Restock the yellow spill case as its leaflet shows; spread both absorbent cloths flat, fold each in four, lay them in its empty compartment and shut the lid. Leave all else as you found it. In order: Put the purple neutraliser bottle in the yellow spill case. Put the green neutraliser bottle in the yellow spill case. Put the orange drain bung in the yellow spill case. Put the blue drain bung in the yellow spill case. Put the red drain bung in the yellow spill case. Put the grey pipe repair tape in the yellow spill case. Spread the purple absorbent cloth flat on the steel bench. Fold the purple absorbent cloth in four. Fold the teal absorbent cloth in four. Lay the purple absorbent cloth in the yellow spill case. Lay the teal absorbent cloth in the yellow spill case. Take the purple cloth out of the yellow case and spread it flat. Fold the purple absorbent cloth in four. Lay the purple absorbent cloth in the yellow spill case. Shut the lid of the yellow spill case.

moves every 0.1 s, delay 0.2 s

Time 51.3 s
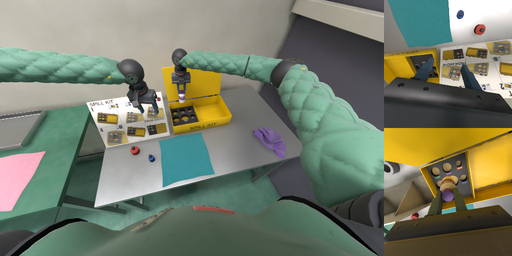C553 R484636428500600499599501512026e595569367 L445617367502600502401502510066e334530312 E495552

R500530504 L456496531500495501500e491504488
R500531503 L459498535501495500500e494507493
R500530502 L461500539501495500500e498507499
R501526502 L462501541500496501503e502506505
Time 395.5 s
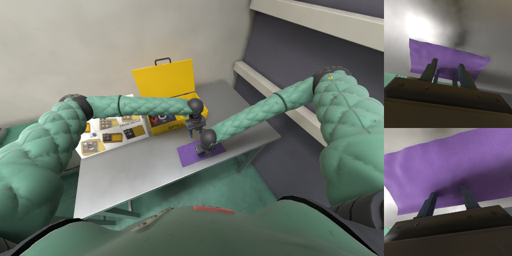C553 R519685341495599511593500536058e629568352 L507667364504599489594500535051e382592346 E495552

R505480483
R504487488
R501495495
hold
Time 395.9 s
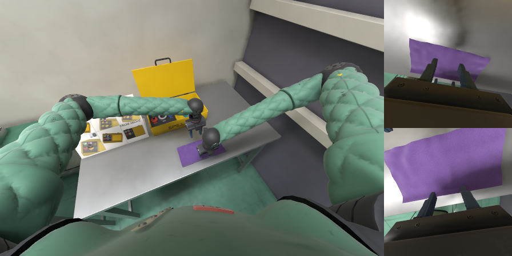C553 R520677336495599511593500536058e632565350 L507667364504599489594500535051e382592346 E495552

L499499500
hold
hold
R494506512
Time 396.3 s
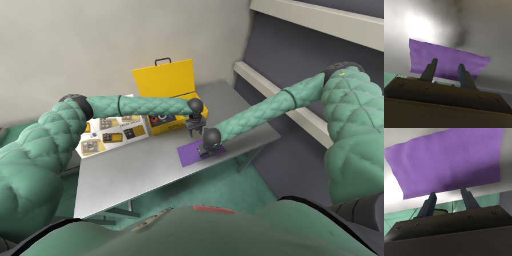C553 R521677336496599511593500536058e632565350 L506667364504599488593500535051e382592346 E495552

R490515524e484502509
R490521522 L499499499
R493522514
R497519506
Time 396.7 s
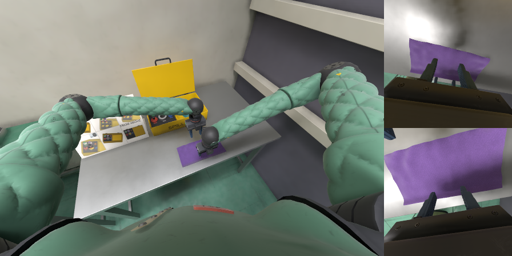C553 R518683343496599511593500536058e628566353 L507667364504599489594500535051e382592346 E495552

R498514501
R499507498
hold
R501501495
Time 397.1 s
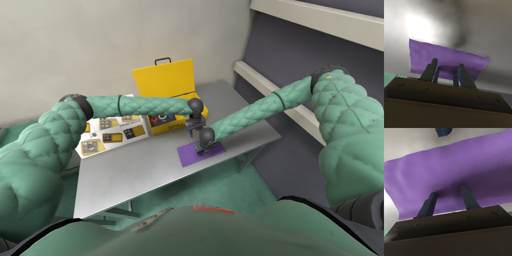C553 R517689345496599511593500536058e626570353 L507667364504599489594500535051e383592346 E495552

R502500493
R502500491
R502500491
R502500492
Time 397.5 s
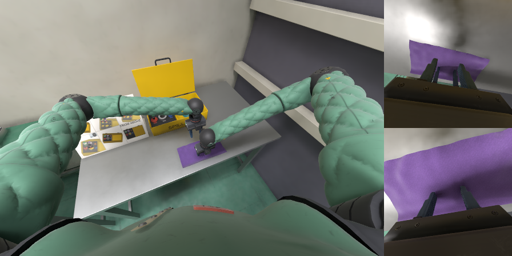C553 R518689344496599511593500536058e627571352 L507667364504599489594500535051e383592346 E495552

R502500493
R501500494
R500499496
R500492497
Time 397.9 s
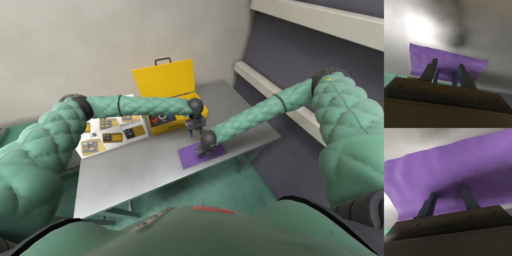C553 R519689341496599511593500536058e628571352 L507667364504599489594500535051e383592346 E495552

R500484497
R501479495
R502479491
R504479487e505486499
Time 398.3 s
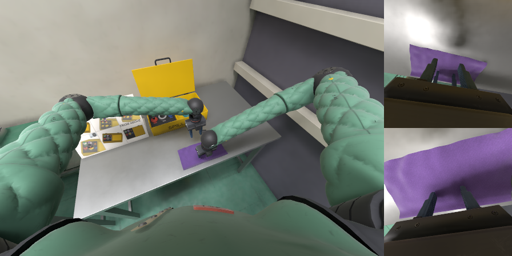C553 R519684340496599511593500536058e630568351 L507667364504599489594500535051e382592346 E495552

R505481485e506488498
R503487489
hold
hold
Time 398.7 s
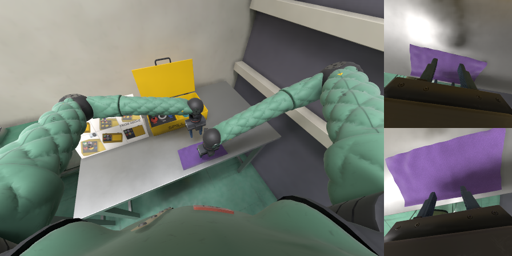C552 R521677335495599511593500536058e632564350 L507667364504599489594500535051e382592346 E495552

hold
hold
hold
R502502492 L503510496503499500495
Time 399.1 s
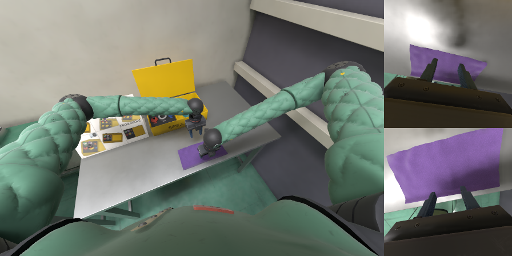C553 R521677335496599511593500536058e632564350 L507667364504599488593500535051e382592346 E495552

R505505485 L506522493505499501489
R506506483e509518491 L509531491506499502500
R505504485e512522488 L509532492506498503497
R503503490e508517491 L508529492505498503500
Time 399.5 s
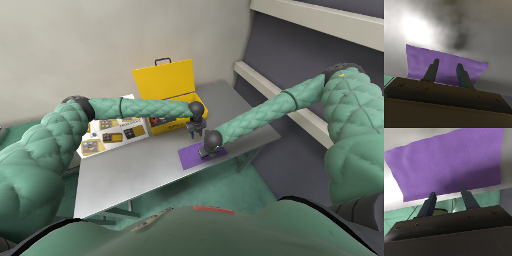C553 R523679331496599511593500536058e635568348 L509675362503600494593500537040e386596346 E495552

Re502506497 L505521494504499501500
L501515496503500500500
L499512497
L500509499
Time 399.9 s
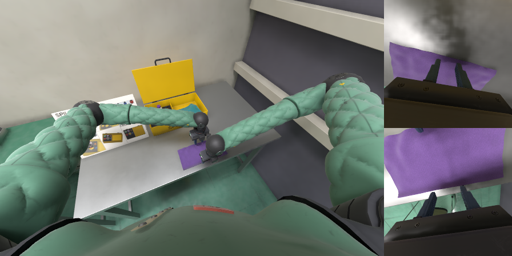C552 R523680328496599511593500536058e636573346 L511686360500600500592500538037e389602346 E495552

L500509499500500500494
L500505499
L500502499500501500490
L499502499500502500500
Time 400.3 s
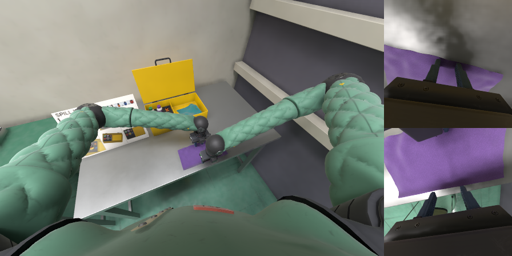C552 R523680329496599511593500536058e637573346 L512689360500600500592500538031e390604345 E495552

L499502499500502500490
hold
L499502499500501500493
L499502499500502500493
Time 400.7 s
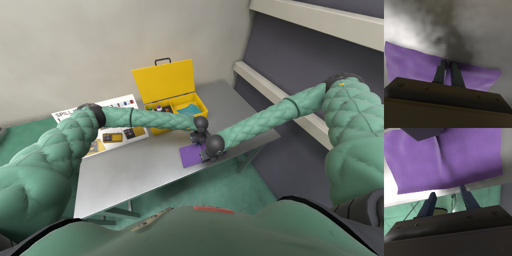C552 R523680329496599511593500536058e637573346 L512689360500600500593500536014e390603346 E495552

hold
L499501498500501500500
hold
hold
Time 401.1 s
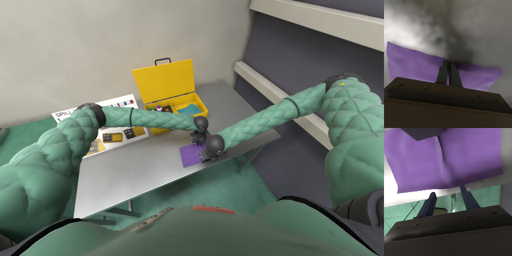C552 R523680329496599511593500536058e637573346 L512689360500600500594500534007e390603346 E495552

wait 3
L499499498
L501492494497500499500
L503484490494499497500e499496501
L504479488492499497500
L503479489493499497500
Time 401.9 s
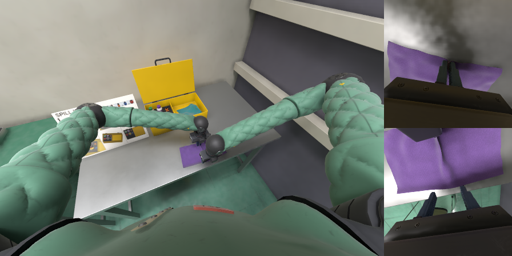C553 R523680329496599511593500536058e637573346 L512686358502600496594500535007e390602345 E495552

L501487492496499498500
hold
L500498499
hold
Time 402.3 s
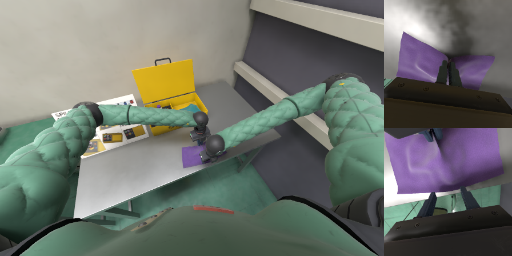C552 R523680328496599511593500536058e637573346 L513681355504599489593500536007e388601346 E495552

hold
hold
hold
R497509501501498499494 L498505500
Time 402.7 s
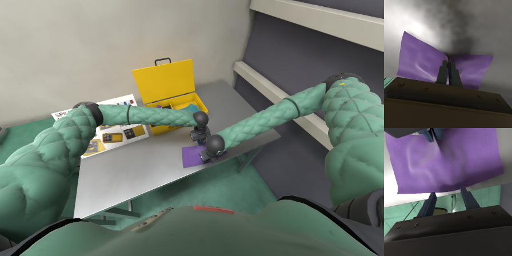C552 R523680328496599511593500536058e637573346 L513681355504599489593500536007e389601346 E495552

R496518504501496499500 L498511501
R497519504500497500500 L498508501
R498514502
R499512499500499500500
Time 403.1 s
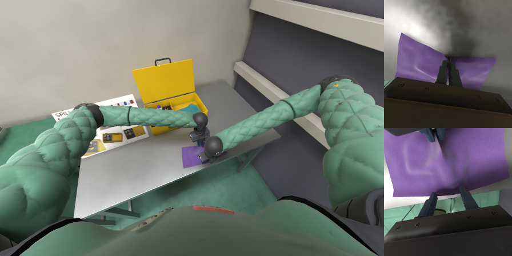C553 R523687330496599511592500539052e634576347 L513684356504599489593500536007e389603345 E495552

R499510498500499500495
R499506499500501500500
R500504499500502500494
L499500499
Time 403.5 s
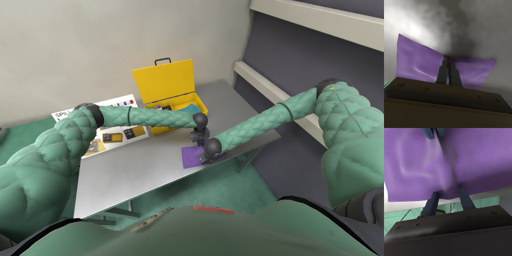C552 R522689330496599511592500539047e634578347 L513684356504599489593500536007e389603345 E495552

R500504499500501500491
R500504499500502500500
R500504499500502500490
R500504499500502500500
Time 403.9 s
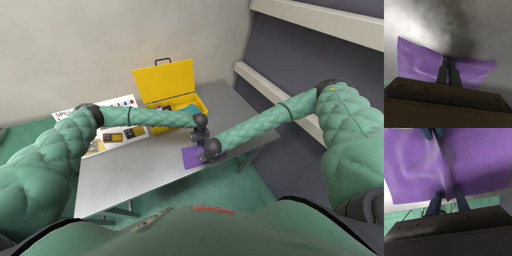C552 R522689330496599511593500537024e634578347 L513685356504599489593500536007e389603345 E495552

R499504499500502500490
R499504499500502501500
R499504499500502501493
R499504499500502500493
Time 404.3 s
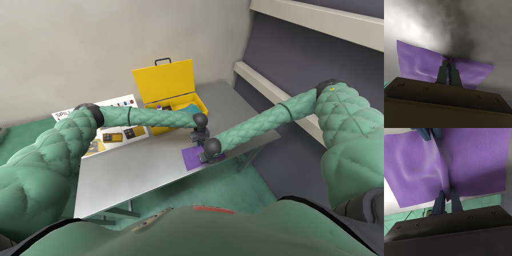C552 R522689331496599511594500535015e634579347 L513685356504599489593500536007e389603345 E495552

R499504499500501500495
R499503499500501501495
hold
hold
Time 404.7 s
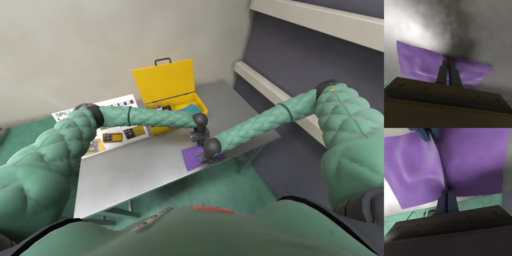C552 R522689331496599511594501533004e635579346 L513685356504599489593500536007e389603345 E495552

hold
hold
R498490502 L498488503
R497476506500499499500 L496478507
R496465508 L495470510
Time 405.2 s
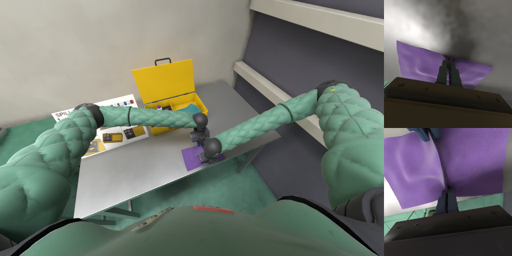C552 R522688331495599511594501533004e635578346 L513683357504599489593500536007e388602345 E495552

R496461509500498500500e502470504 L494469510
R496459512e503468503 L495466513
R496460515e503469502 L495466517
R496462518 L495466519
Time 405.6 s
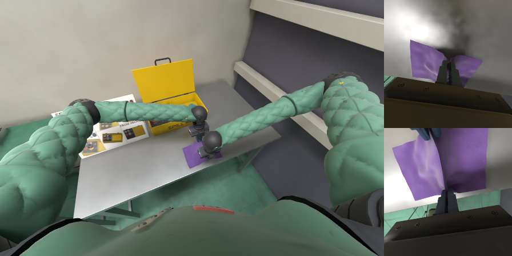C553 R521675335496599511594500535004e636567347 L511672360505599489593500536007e386595347 E495552

R496465520 L495467521501500501500
R496466522500499499500 L496467523
R497466523 L496466524502500501500
R496466523 L496466524e503480507
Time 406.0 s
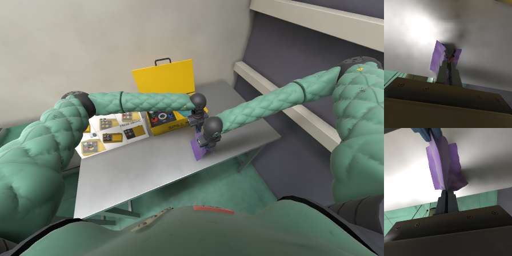C553 R520658344496599511593500536004e637555347 L510657371504599490593500536007e385587349 E495552

R496466523e501476499 L496466524e504479507
R497471520e501481499 L497471521501499500500
R498476517e501485499 L498475517502500500500
R498485509 L498486510
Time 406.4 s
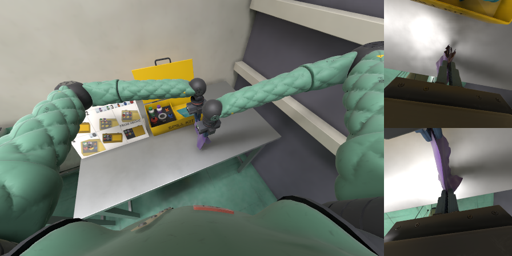C553 R519646353496599511593500536004e638545346 L509645380503600491593500536007e386578351 E495552

hold
L499499499
hold
hold
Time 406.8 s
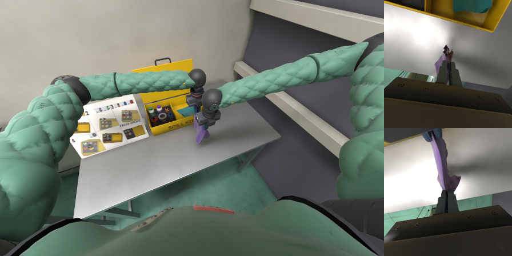C553 R519641357496599511593500536004e638543346 L508640383503600492593500536007e386576352 E495552

hold
hold
hold
hold
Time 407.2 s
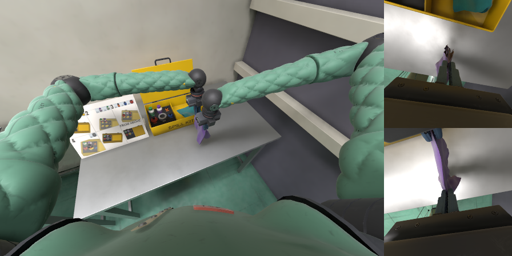C553 R519641357496599511593500536004e638543346 L509640383503600492593500536007e386576352 E495552

hold
hold
hold
hold
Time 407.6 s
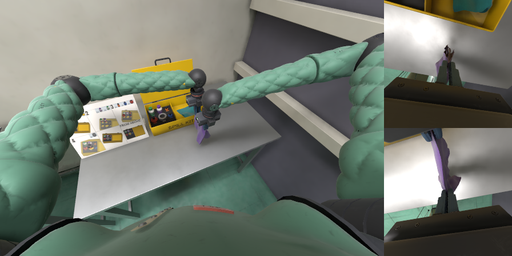C553 R519641357496599511593500536004e638543346 L509640383503600492593500536007e386576352 E495552

hold
hold
hold
hold
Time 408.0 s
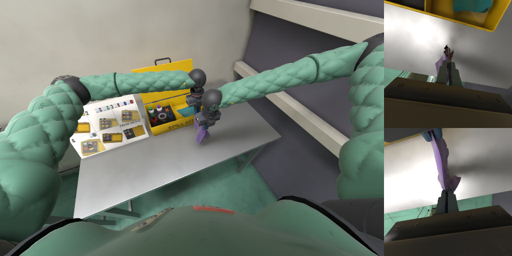C553 R519641357496599511593500536004e638543346 L509640383503600492593500536007e386576352 E495552

hold
R498486509502500501500 L498486509502499501500
R497474520503500501500 L497474520504499502500
R496468528503500501500 L495467530505500502500
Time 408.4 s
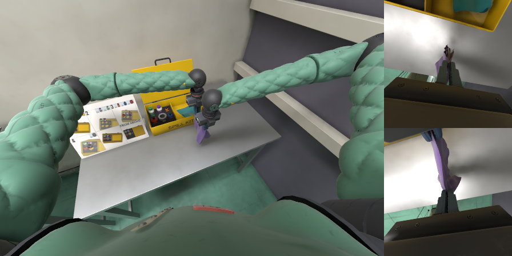C553 R518639359495599512593500536004e639542345 L508638385503600493593500536007e386574352 E495552

R493469534503500501500e497485501 L493468536505500502500
R490474541503500501500e491488505 L490474542506500502500
R488481545504500501500e488493508 L488482546506500502500
R487489547504500501500e483498511 L486489548506500502500
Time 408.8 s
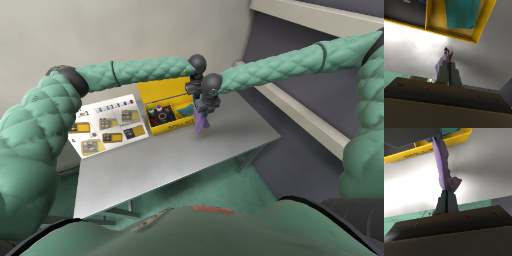C553 R516626376494598517593500536004e638535345 L506625403500600501593500536007e388566355 E495552

R486493547503500501500e483501512 L486493547506500502500
R485496548503500501500e480505514 L485496548506500503500
R486497547503500501500e479505514 L486497547506500503500
R486499547503500501500e477507515 L486498548506500502500
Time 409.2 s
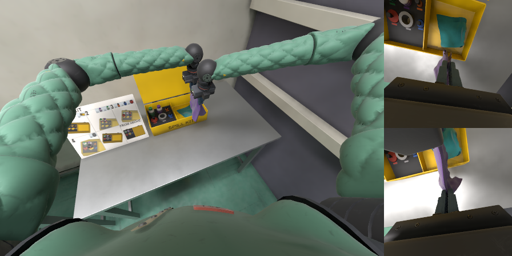C553 R511624397492597521593500536004e632534349 L501623423496600508593500536007e392562356 E495552

R486502545502500501500e477511515 L486502546506500502500
R489508537502500501500e478514514 L489507538505500501500
R492512529e480512512 L493511529
R496509514e487511508 L496508515
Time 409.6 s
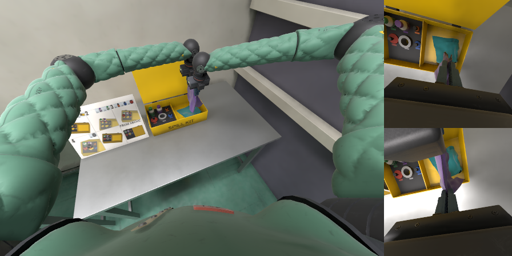C553 R506627415491597523593500536004e624536354 L496626441494599514593500536007e397561357 E495552

hold
hold
R499498497
hold
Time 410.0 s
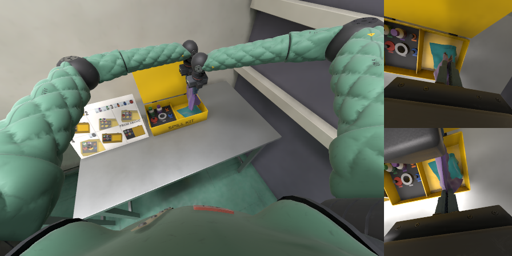C553 R506628417490597524593500536004e622537355 L496627444495599515593500536007e398562357 E495552

hold
hold
hold
hold
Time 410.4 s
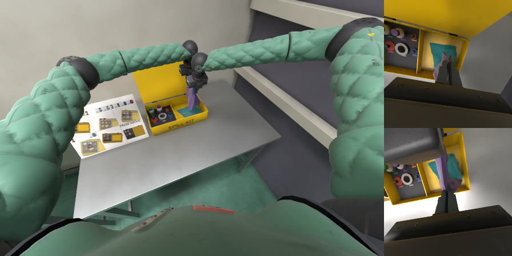C553 R506628418490597524593500536004e622537355 L496627444495599515593500536007e398562357 E495552

hold
hold
hold
hold
R500511498 L500510500
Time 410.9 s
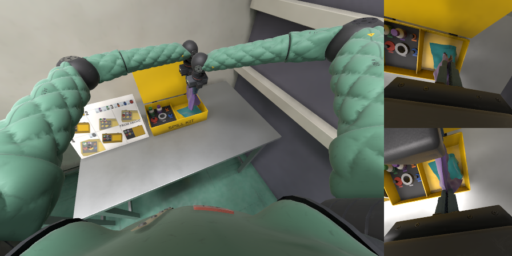C553 R506628418490597524593500536004e622537355 L496627444495599515593500536007e398562358 E495552

R501522498 L501521500
R502528499 L502527500
R503527500 L503527501
R506526500 L506526501
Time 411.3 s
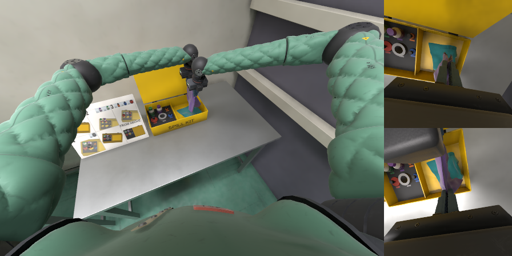C553 R507636418490597524593500536004e622542356 L497635444495599515593500536007e400566358 E495552

R509523501 L510522502
R515519503 L515517505
R521514506e504508498 L520512507
R524510507e506507497 L523509508
